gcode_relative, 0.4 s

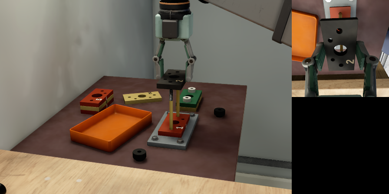R 676 -407 141, 0 0 -100, -100 -1 0, 53. Base. Camera 490 371 399, 29 -89 -36, -95 -30 -3

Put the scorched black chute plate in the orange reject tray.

G91 G1 X62.2 Y16.0 Z-1.9 A-0.1 B-0.1 C-6.0 S38.9
